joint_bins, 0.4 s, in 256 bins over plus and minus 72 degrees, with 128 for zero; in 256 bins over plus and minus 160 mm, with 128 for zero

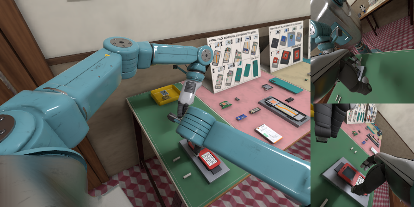R joints 89 -15 -93 82 -137 102 -71, 463 135 57, 1 0 -100, 97 -26 1, 66, tips 15 6 124, 21 87 126, 4 88 126. L joints 103 38 -102 64 125 -105 -123, 500 281 93, -3 5 -100, 88 48 0, 27, tips 16 -18 107, 16 -76 108, 6 -44 74. Torso joints 230. Base. Camera 158 62 490, 51 55 -66, 73 -68 0

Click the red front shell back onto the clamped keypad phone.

141 141 132 130 138 122 118 180 128 128 128 128 128 128 128 128 128 128 128 128 128 128 128 128 71 128 128 128 128 128 128 128 128 128 128 128 128 128
